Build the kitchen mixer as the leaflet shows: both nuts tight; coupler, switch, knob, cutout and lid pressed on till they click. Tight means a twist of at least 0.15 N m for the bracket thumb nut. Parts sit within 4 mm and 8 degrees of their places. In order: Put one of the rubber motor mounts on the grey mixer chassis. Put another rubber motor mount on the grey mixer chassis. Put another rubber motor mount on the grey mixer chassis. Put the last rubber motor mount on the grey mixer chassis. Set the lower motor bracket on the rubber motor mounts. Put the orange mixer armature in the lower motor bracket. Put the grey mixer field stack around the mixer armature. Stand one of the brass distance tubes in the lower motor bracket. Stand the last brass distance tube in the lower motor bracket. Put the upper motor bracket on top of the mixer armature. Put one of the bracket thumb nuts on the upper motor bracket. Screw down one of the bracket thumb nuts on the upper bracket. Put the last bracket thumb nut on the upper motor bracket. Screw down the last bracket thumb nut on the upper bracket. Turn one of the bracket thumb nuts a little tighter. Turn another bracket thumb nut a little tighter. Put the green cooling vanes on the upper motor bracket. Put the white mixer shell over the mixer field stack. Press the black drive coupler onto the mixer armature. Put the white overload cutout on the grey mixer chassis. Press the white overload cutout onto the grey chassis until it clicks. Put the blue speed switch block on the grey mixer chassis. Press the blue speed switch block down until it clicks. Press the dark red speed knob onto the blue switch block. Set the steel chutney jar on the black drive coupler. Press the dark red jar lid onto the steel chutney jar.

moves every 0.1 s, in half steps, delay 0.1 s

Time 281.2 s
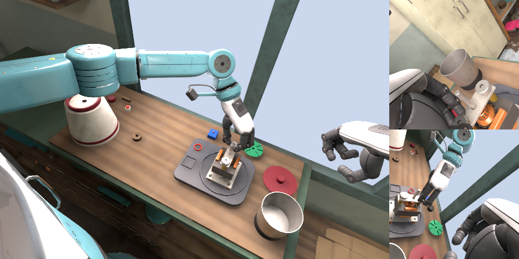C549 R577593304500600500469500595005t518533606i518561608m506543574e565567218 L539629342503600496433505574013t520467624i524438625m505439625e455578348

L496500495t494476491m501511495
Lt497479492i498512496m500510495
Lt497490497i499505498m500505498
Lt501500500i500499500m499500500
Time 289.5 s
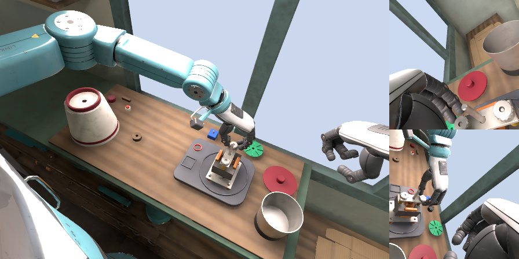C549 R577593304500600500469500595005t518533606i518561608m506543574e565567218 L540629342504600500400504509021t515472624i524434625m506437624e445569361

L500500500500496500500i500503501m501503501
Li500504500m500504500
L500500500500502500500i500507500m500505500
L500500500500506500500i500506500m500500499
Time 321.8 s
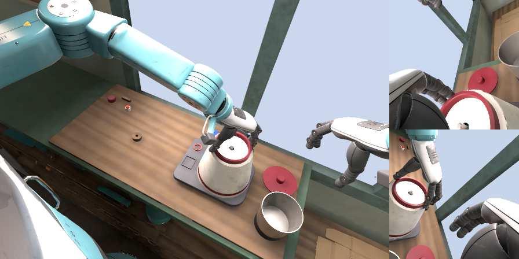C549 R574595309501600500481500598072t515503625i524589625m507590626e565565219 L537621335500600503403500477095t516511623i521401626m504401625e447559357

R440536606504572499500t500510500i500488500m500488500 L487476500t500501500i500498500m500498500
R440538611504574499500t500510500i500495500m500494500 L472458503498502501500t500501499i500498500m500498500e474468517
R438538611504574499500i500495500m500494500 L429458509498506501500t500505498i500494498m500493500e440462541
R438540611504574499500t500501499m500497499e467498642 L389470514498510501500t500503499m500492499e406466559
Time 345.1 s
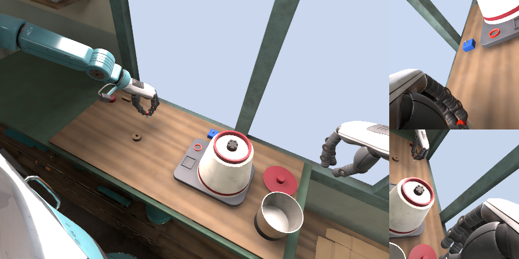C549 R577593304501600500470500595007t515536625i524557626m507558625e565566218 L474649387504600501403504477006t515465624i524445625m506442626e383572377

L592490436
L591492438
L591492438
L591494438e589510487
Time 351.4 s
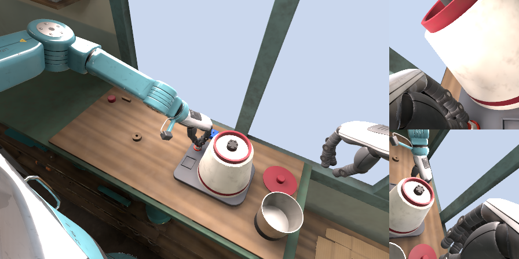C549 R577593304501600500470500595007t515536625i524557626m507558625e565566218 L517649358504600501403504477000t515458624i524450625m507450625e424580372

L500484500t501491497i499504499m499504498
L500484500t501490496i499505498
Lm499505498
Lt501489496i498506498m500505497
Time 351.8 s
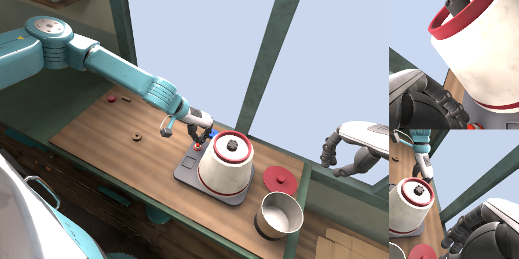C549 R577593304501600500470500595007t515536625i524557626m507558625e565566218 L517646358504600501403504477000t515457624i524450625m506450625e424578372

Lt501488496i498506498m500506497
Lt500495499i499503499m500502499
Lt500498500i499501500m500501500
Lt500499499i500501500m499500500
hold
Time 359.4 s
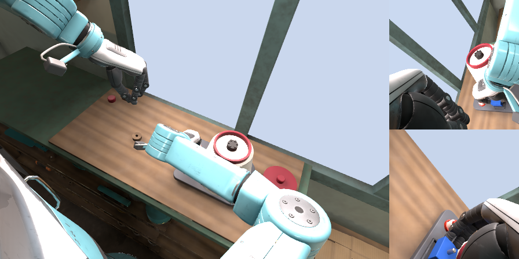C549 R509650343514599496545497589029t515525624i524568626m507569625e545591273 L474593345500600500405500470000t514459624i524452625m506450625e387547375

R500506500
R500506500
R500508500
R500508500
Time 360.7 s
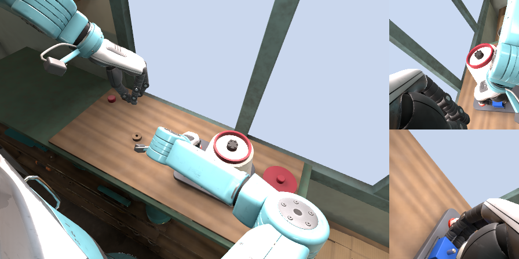C549 R509652343513599496544497590033t515523625i524570626m507571625e545592273 L474593345500600500405500470000t514459624i524452625m506450625e387547375

hold
Ri500502500
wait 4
R498494501
R498488501
R500484500504500507500
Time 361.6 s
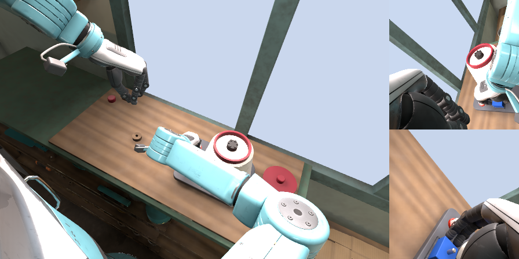C549 R509652343513599496545497589039t515520625i524573626m507573625e545592273 L474593345500600500405500470000t514459624i524452625m506450625e387547375

R503482497509500516500
R503486497510500518500
R502494499508500512500
R500500500504500507500
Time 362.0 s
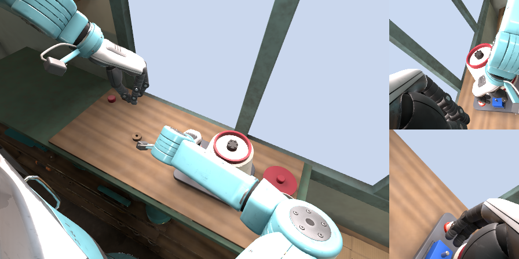C549 R509649343505600502545496589039t515520625i524573626m507573625e548592269 L474593345500600500405500470000t514459624i524452625m506450625e387547375

hold
R500500500
hold
hold
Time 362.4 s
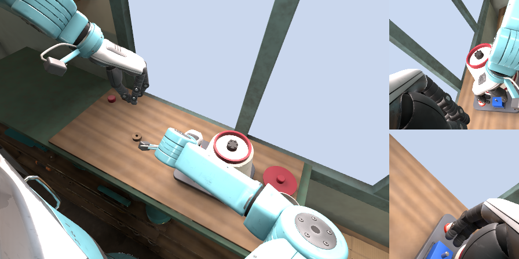C549 R509649343502600504545496589039t515520625i524573626m507573625e549592267 L474593345500600500405500470000t514459624i524452625m506450625e387547375

Rt500504500i500495500m500496500
Rt500510500i500490500m500491500
Rt500503500i500498500m500499500
Rt501508499i500496499m499497499
Rt500502500i500496500m500497500
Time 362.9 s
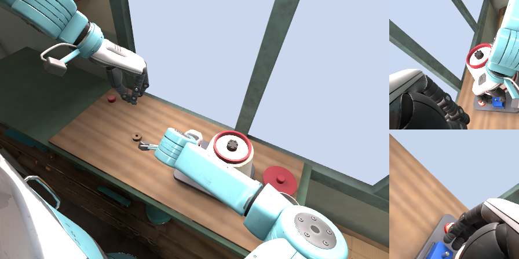C549 R509649343502600504545496589027t515526625i524568626m507569625e549592267 L474593345500600500405500470000t514459624i524452625m506450625e387547375

Rt500504500i500494500m500495500
Rt500503500m500496500
Ri500498499m500499499
Rt501510497i499494498m500495498
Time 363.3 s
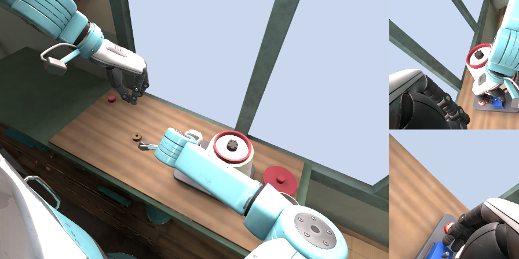C549 R509649343502600504545496589018t515530624i524562626m507564625e549592267 L474593345500600500405500470000t514459624i524452625m506450625e387547375

Rt500501500i500499500m500498500
Rt500503499i500499500m500499500
Rt500507498i500497499m499497499
Rt499498501i500502501m500500501
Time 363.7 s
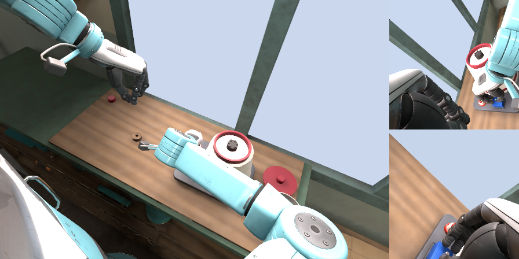C549 R509649343502600504545496589011t516535623i524560625m507562624e549592267 L474593345500600500405500470000t514459624i524452625m506450625e387547375

R500504500t500501500i500499500m500499500
R500506500t499494502i500503501m500501501
R500508500
R500508500
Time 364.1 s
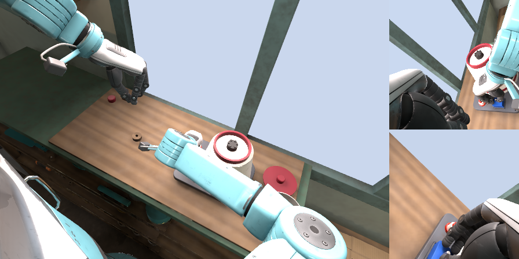C549 R509650343502600504545496589012t515534624i524560625m506561625e549593267 L474593345500600500405500470000t514459624i524452625m506450625e387547375

R500510500
R499512498 L500500500
R499512498t500498500
hold
R501504497t501497501
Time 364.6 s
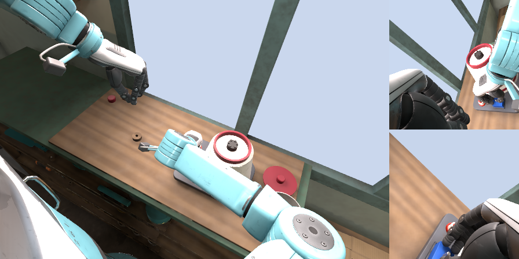C549 R509650343502600504545496589013t514534624i524561625m506561625e548593267 L474593345500600500405500470000t514459624i524452625m506450625e387547375

R501496497
R500482500t501496501e503484503
R500472500
R500470500t499500500
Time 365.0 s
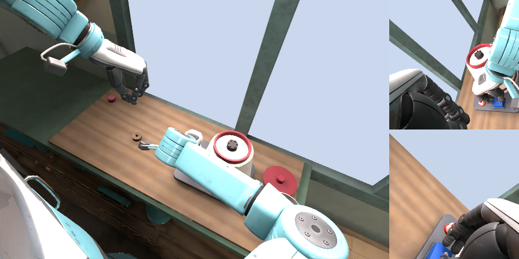C549 R509647343502600504545496589016t516531625i524561625m506561625e549591267 L474593345500600500405500470000t514459624i524452625m506450625e387547375

R500478500t500501500
hold
R500496500t500501500
hold
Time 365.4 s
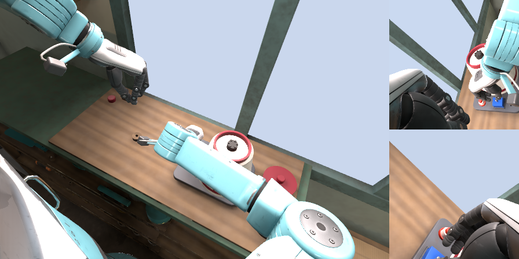C549 R509644343502600504545496589014t515532625i524561625m506561625e549589268 L474593345500600500405500470000t514459624i524452625m506450625e387547375

hold
R500496500 L497504505500498500500i501496501
R500472500 L485520524500492500500t500500499i501495501m500498500
R500442500 L468538551500484500500t500510500i502487502m501489501
R506406498500498500500e515446501 L451558575500476500500t500520500i502478501m500483501
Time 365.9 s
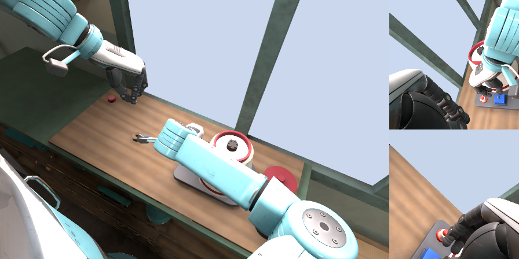C549 R509640343502600504545496589014t515532625i524561625m506561625e550588268 L472595348500600500406500466000t514460624i524451625m506449625e385548375

R518384490498494501500e524430490 L442572591502472499500t500521500i502476500m500481500
R551388470498484501500e544434448 L438578599502470499500t500514500i500484499m500485500
R583410451498472501500e556446403 L439578601502468499500i499491499
R608432437498464501500 L439578601502468499500
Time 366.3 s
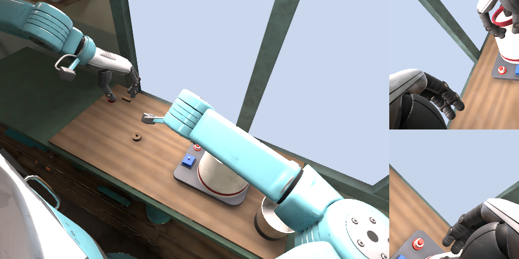C549 R516618339502600503538496593014t515532625i524561625m506561625e555576264 L460610367501600500415501448037t514480624i525428626m506428625e370559373

R618446431498462501500 L436580599502468499500i499499499
R622452430498462501500 L435580602502468499500
R621454432496460499500 L437580601502468499500t501499501e471518482
R621456432496460499500 L439578601502468499500
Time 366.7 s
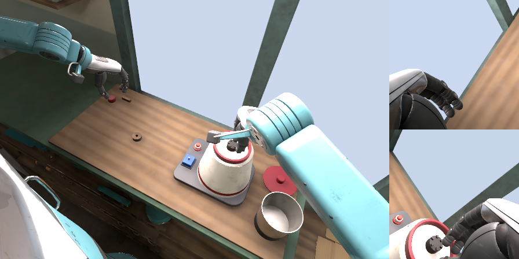C549 R540607325501600502511498599014t515532625i524561625m506561625e565570236 L447627388501600501429501430040t514481624i524426625m506426625e357567368

R620456431498460501500 L438576599502468499500
R615456432498462501500 L442572591502470499500
R606460437497464499500 L449564582502474499500
R589466449497470499500e498486488 L459552568502480499500
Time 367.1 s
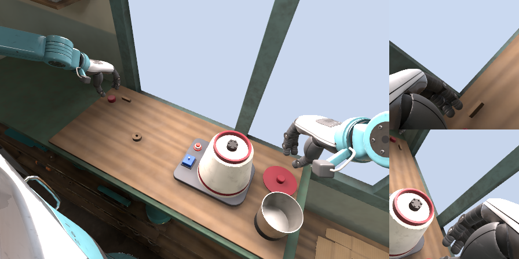C549 R564597311500600501484499599014t515532625i524561625m506561625e565568219 L435643408501600502446502416039t515480625i524426625m506426625e354570366

R571474460498476501500 L470540550502484499500
R540484476497486499500 L484520528
R514496491497494499500 L495508510
hold
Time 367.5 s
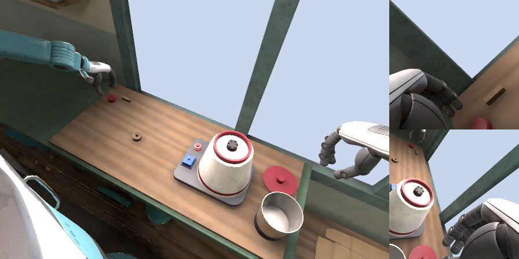C549 R577593303500600500470500595014t515532625i524561625m506561625e564566217 L429649417501600502454503411039t515480625i524426625m506426625e356572367

hold
hold
hold
L509522495500498500500
L516544491
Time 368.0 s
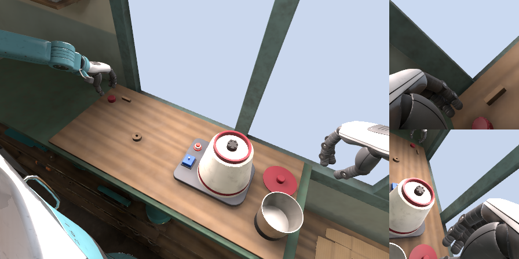C549 R577593303500600500469500595014t515532625i524561625m506561625e565566218 L429650417501600503454503411039t515480625i524426625m506426625e356572367

L514550491
L506540498
L502522499
hold
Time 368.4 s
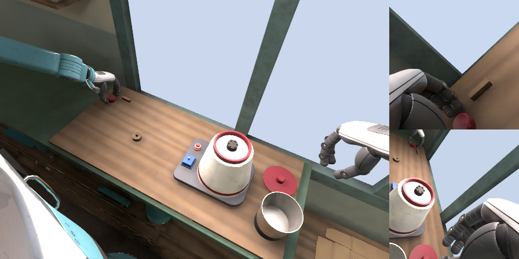C549 R577593303500600500469500595014t515532625i524561625m506561625e565566218 L432659416501600502455503411039t515480625i524426625m506426625e361576369

L500500500
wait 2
Lt500494500i500505500m500505500
hold
Lt500494500i500505500m500505500
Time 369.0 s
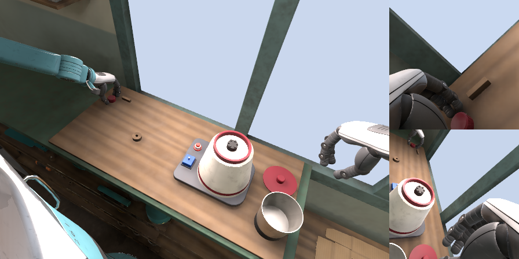C549 R577593303500600500469500595014t515532625i524561625m506561625e565566218 L432659416501600502455503411034t515478625i524428625m506428625e361576369

Lt500499500i500501500m500501500
Lt500494498i499503499m500502499
Lt500498500i500502500m500502500
Lt500495499i499502500
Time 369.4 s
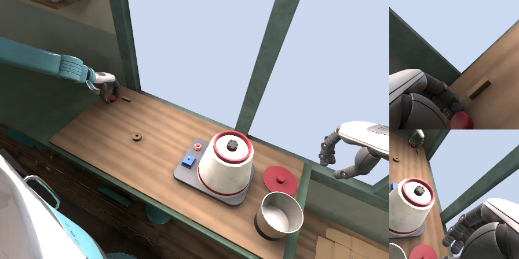C549 R577593303500600500469500595014t515532625i524561625m506561625e565566218 L432659416501600502455503411026t515473624i524432625m506432625e361576369

Lt501490498i499505499m500505499
Lt501484495i499507498m500507497
Lt501487496i499506498
L502494499t500489497m500506498
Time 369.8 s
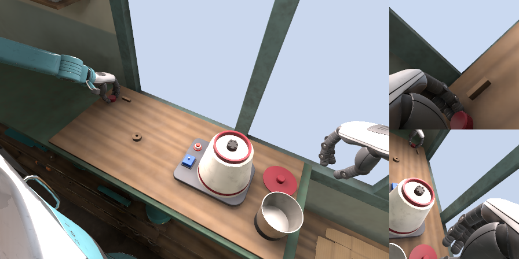C549 R577593303500600500469500595014t515532625i524561625m506561625e565566218 L432659416501600502455503411023t516471624i524433625m506433625e361576369

L503480497t500491498i499506499
L518470484t500490498
L540466461500502500500
L563470441500504500500t500490498i500504499m500504499e526492515
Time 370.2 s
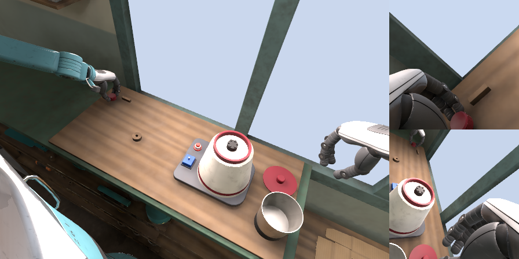C549 R576593303500600500469500595014t515532625i524561625m506561625e565566218 L434655414501600503455503411024t515472624i523433625m507433625e360575369

L576476430500506500500t500492498
L582482424500506500500t500493498i500503499m500503499
L584486422500506500500t500495499i500502500
L582488422500506500500m500502499e569506523
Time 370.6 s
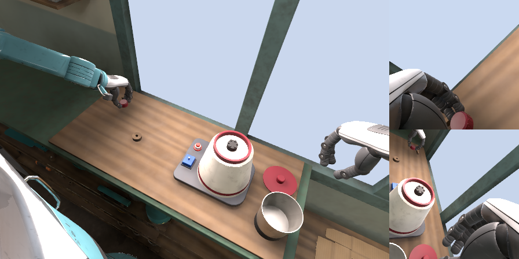C549 R577593303500600500469500595014t515532625i524561625m506561625e565566218 L450650399502600503451503413024t515472624i524433625m507433625e367575372

L582488424498506501500e579504522
L584486424498506501500t501496499e584508518
L584486422500506500500i499502499e591508514
L582488422500506500500e595508508
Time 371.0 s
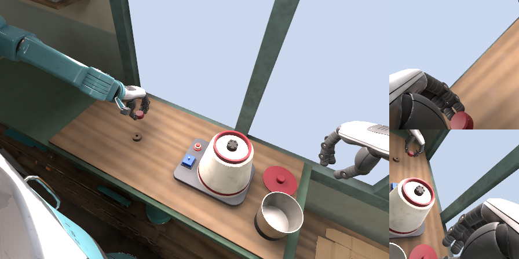C549 R577593303500600500470500595014t515532625i524561625m506561625e565566218 L467648383501600502448503415025t515472624i524433626m507433625e383576377

L582488424e599510501
L582488424500504500500t500494499e601510494
L584486422500506500500t500491498i500504499m500504499e601508487
L584486422500506500500e601506481
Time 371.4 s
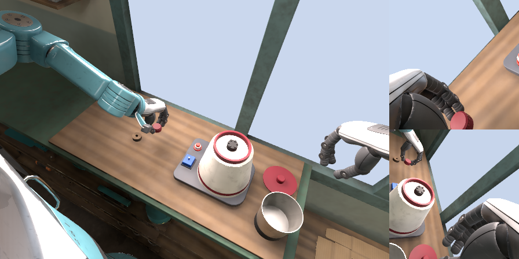C549 R577593303500600500469500595014t515532625i524561625m506561625e565566218 L484645367501600503445503417025t516472624i524433625m507433625e403578377

L582488422499506498500e601506473
L578490425499506498500e594506467
L574494431500506500500t501493498e587506463
L561502442
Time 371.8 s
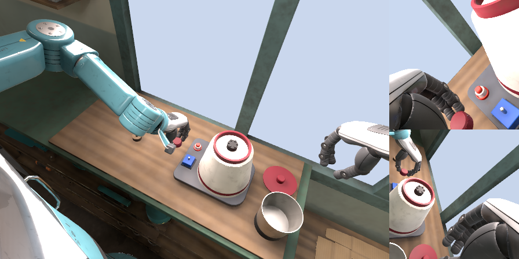C549 R577593303500600500469500595014t515532625i524561625m506561625e565566218 L503643349501600502441503419024t515472624i524433625m507433625e429580370

L544514460
L526516477499502498500
L511510490
Lt500492498
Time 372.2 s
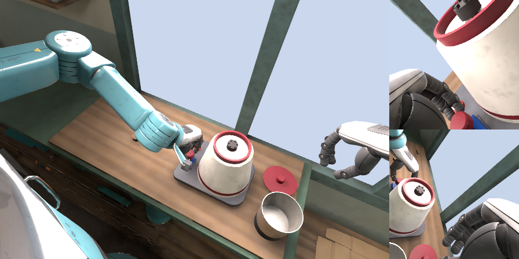C549 R577593303500600500469500595014t515532625i524561625m506561625e565566218 L509645343502600502440503420024t516472624i524433625m507433625e435582365

Lt500491498i499504499
hold
hold
L496504501t501492498
L496508501501500502500
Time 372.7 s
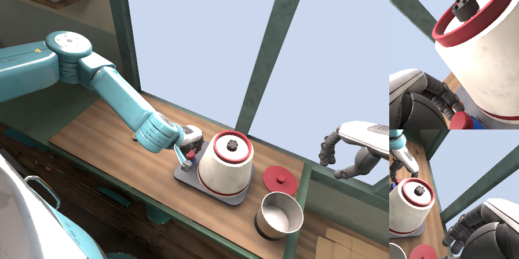C549 R577593303500600500469500595014t515532625i524561625m506561625e565566218 L509645343502600502440503420024t515472624i524433625m507433625e435583365

L496508501
L500506500
L500508500
L500512500
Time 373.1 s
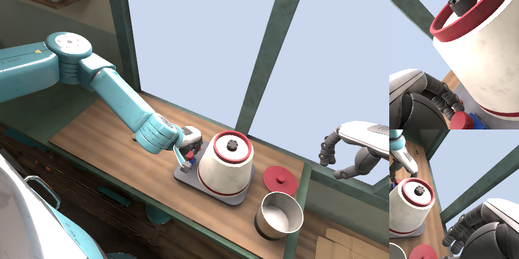C549 R577593303500600500469500595014t515532625i524561625m506561625e565566218 L509646343501600502440503420024t516472624i524433625m507433625e435583365

hold
hold
hold
L500504500t500494499i499503500m500503499
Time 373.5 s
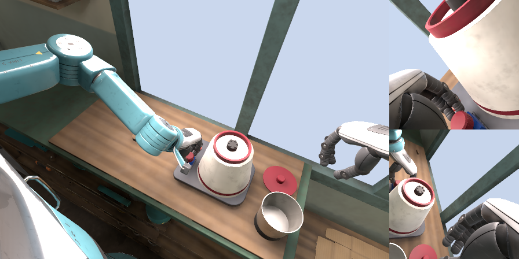C549 R577593303500600500470500595014t515532625i524561625m506561625e565566218 L509648343501600502440503420024t516472624i524433625m507433625e435584365

L500506500t500498500i500501500m500501500
Lt500501500i500499500m500499500
L500498500t500501500
L498490501t500502500i500498500m500498500
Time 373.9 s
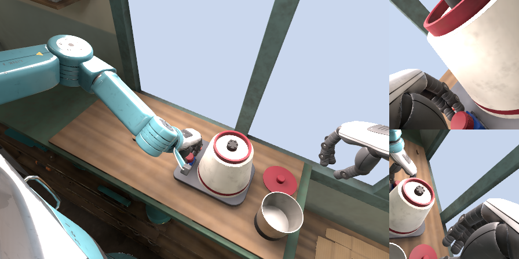C549 R577593303500600500469500595014t515532625i524561625m506561625e565566218 L509649343501600502440503420025t516473624i524432625m507432625e436585365

L500482500t500502500i500497500m500497500
L503478501
L503478503501500497500t500503500i500499500e503482503
L503486501e501486502
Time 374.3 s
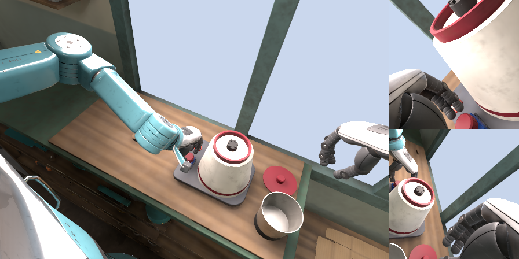C549 R577593303500600500469500595014t515532625i524561625m506561625e565566218 L509645343501600503440503420031t516475624i524429625m507429625e436582366

Lt499502500
L500500500
Li500499500
hold
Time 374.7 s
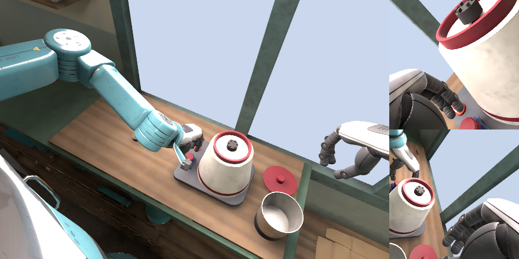C549 R577593303500600500470500595014t515532625i524561625m506561625e565566218 L509644343502600503440504420033t515477624i524429625m507429625e436581366

hold
Lt500497500i500503500m500503500
Lt500492500i500508500m500508500
Lt500488500i500512500m500512500
Lt500491500m500508500
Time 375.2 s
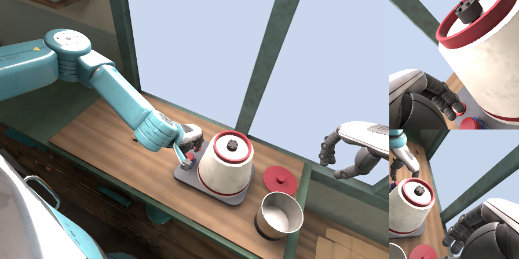C549 R577593303500600500469500595014t515532625i524561625m506561625e565566218 L509644343502600503440504420024t515473624i524433625m507434625e435581366

Lt500496499i499502499m500502499
Lt500499500i499502500m500502500
Lm500501500
Lt500494498i500504499m499504499
Lt500499500i500502500m500502500
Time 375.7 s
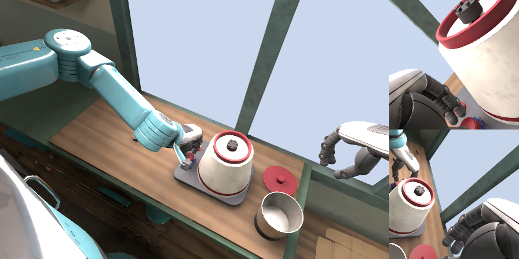C549 R577593303500600500469500595014t515532625i524561625m506561625e565566218 L509644343502600503440504420011t515466624i523440625m507440625e435581366

Lt500498500i500501500m500501500
Lt501493498i499503499m500503499
Lt500501500i500499500m499500500
Lt500496499i500502499m500503499
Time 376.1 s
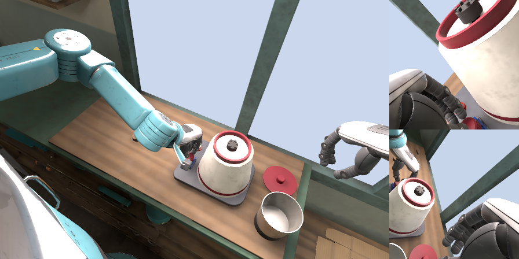C549 R577593303500600500469500595014t515532625i524561625m506561625e565566218 L509644343502600503440504420002t516461623i523444624m506443624e435581366

L500502500t499504502i501499501m500499501
L500506500t500499500m500501500
L500508500t501493498i499503499m500503499
L500510500t500501500i500500501m500499500
L500510500i500499500m500498501
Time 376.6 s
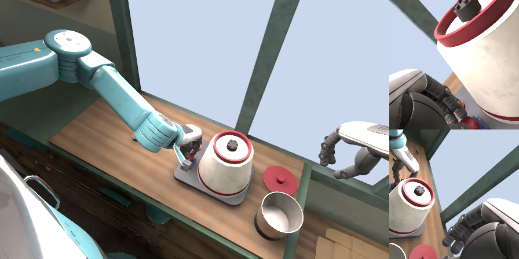C549 R577593303500600500469500595014t515532625i524561625m506561625e565566218 L509645343502600503440504420000t516459623i523444624m506445624e435582365

L500508500t499506502
L500508500t499505502
L500506500t499506502
L500502500t500506502
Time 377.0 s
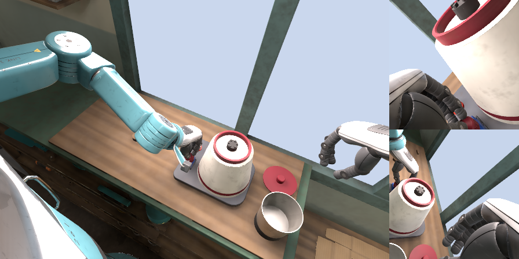C549 R576593303500600500469500595014t515532625i524561625m506561625e565566218 L509645343503600503440504420002t515460623i524443625m506443625e435583365

L498496501t500507502
L497494499t500507502
R500498500 L499492498t500505501
L500486500t500499500
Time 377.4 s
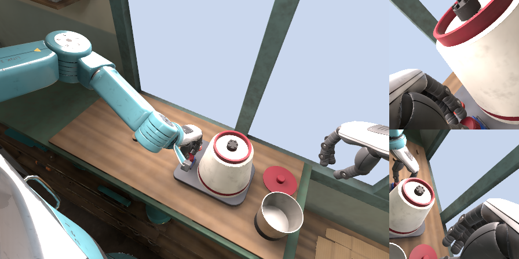C549 R577593303500600500469500595014t515532625i524561625m506561625e565566218 L509645343502600503440504420008t515466625i524442625m506443625e435582365

L500482500t500497499
L500488500
L500496500
hold
